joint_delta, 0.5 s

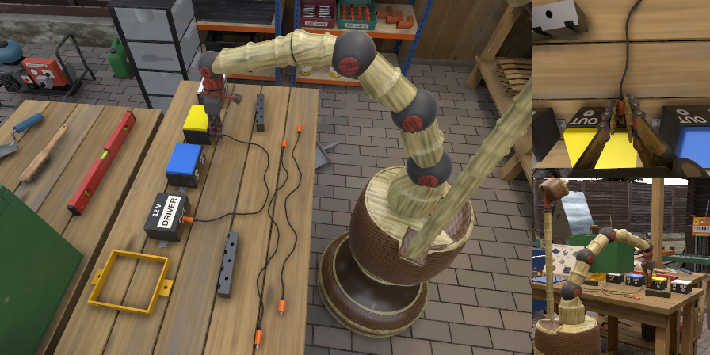R joints -10 28 16 66 1 64 -13, 743 123 929, 8 3 -100, -38 92 -1, 14. Torso joints 57. Base. Camera 154 783 1776, 31 -52 -80, -88 -48 -2

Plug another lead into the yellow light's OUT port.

R500501500500498505501516 B500500500
